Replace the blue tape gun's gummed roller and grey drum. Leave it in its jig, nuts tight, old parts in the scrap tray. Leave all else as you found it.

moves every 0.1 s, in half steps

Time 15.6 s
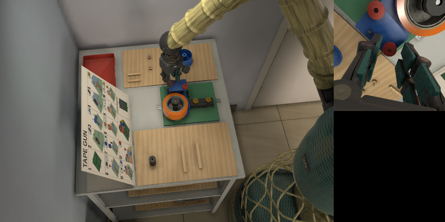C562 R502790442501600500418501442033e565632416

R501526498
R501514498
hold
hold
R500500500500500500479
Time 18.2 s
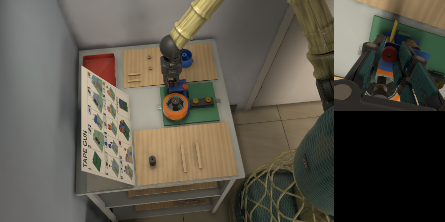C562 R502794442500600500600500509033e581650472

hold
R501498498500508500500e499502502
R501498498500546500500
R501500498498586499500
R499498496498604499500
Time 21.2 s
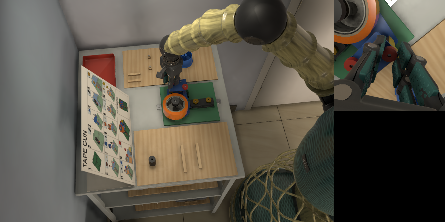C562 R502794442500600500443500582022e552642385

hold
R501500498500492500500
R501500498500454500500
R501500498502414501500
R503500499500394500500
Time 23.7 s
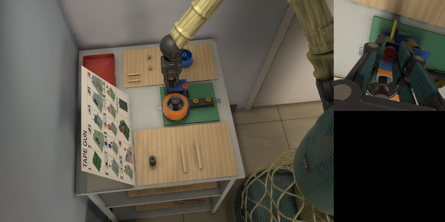C562 R502794442500600500600500508028e581650473

hold
hold
R501498498500500500500
hold
hold
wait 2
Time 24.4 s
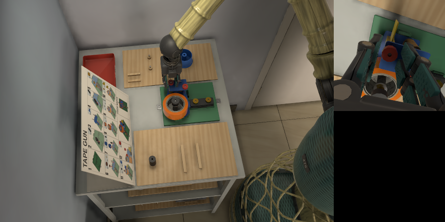C562 R502794442500600500600500509033e581650473

R500500500500546500500
R500500500500592500500
R499498496500608500500
R502498494500606500500
R503498499500606500500e477468425
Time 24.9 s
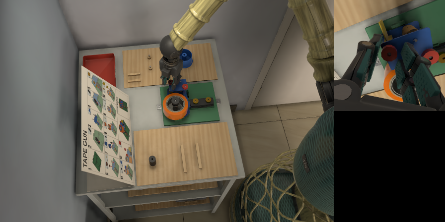C562 R502794442500600500579500439033e575642457

R499498502498608499500
R499500502498608499500
R501498498500606500500
R501498496500606500500
R501498498500608500500
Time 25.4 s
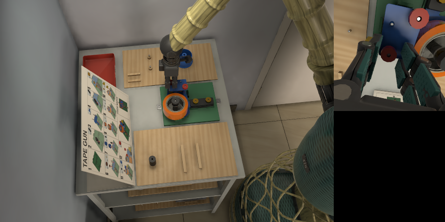C562 R502794442500600500489500401033e569635436

R500500500500608500500
R500500500500606500500
R501500498500606500500
R501498498500606500500
R500500500498606499500
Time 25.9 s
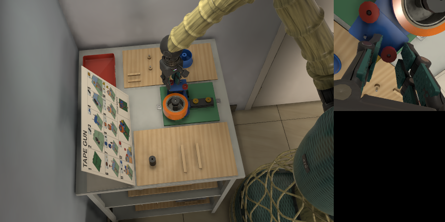C562 R502793442500600500409500458033e562634414

R500500500498606499500
R500500500500606500500e476512427
R503500499500606500500
R503498499500606500500
R500500500500600500500
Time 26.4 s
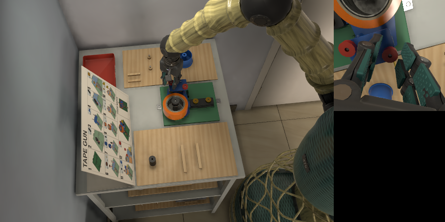C562 R502793442500600500412500547033e555639393

R498500499500570500500
R500500500500536500500
R502500501500516500500
hold
hold
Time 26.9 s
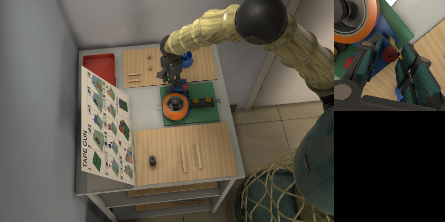C562 R502794442500600500443500582033e552642385

R500498500500498500479
R500498500
hold
hold
R501500498500492500500
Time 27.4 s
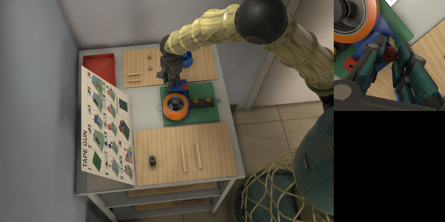C562 R502793442500600500442500582021e552642385

R501500498500454500500
R501500498500414500500
R502500501500396500500
R500500500500392500500
R501500498500390500500
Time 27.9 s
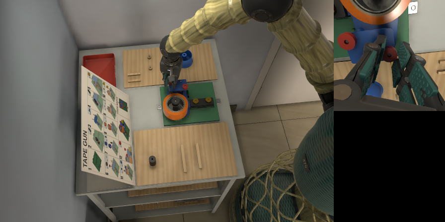C562 R502793442500600501402500521021e557637400

R501500498500392500500
R501500498500392500500
R501500498498394499500
R501500498498392499500
R500500500500392500500
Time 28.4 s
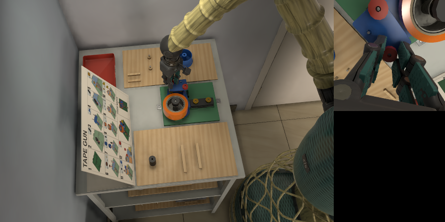C562 R502793442500600500432500427021e564634421

R500500500500392500500e526506585
R501500498500394500500
R501500498500394500500
R501500498500392500500
R501500498500392500500
